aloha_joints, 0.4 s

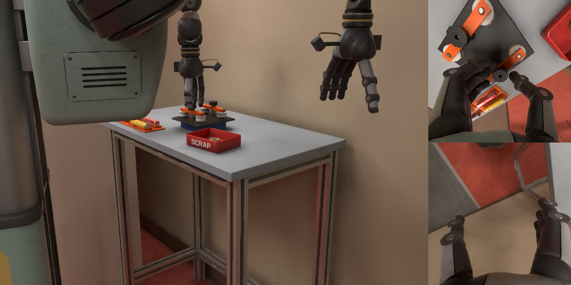R joints 118 -6 -117 72 -70 36 78, 563 61 183, 0 0 -100, 0 100 0, 126, tips 0 -75 145, 23 74 147, 0 74 147, -23 74 147. L joints 24 106 -37 106 -74 10 164, 342 590 91, 0 0 -100, -44 -90 0, 34, tips 0 26 145, 23 -24 146, 0 -25 146, -23 -25 147. Torso joints 729. Base. Camera 24 -720 353, 27 92 -28, 96 -29 -1
[0.423, 1.846, -0.654, 1.857, -1.286, 0.179, 2.854, 0.27, 0.000, 0.026, 0.145, 0.023, -0.024, 0.146, 0.000, -0.025, 0.146, -0.023, -0.025, 0.147, 2.062, -0.105, -2.047, 1.259, -1.214, 0.623, 1.359, 1.00, 0.000, -0.075, 0.145, 0.023, 0.074, 0.147, 0.000, 0.074, 0.147, -0.023, 0.074, 0.147, 0.729, 0.000, 0.000, 0.000]

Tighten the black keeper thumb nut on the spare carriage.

[0.423, 1.847, -0.654, 1.858, -1.287, 0.181, 2.864, 0.24, 0.000, 0.024, 0.145, 0.023, -0.022, 0.146, 0.000, -0.023, 0.146, -0.023, -0.022, 0.147, 2.062, -0.105, -2.047, 1.259, -1.214, 0.623, 1.359, 1.00, 0.000, -0.075, 0.145, 0.023, 0.074, 0.147, 0.000, 0.074, 0.147, -0.023, 0.074, 0.147, 0.729, 0.000, 0.000, 0.000]
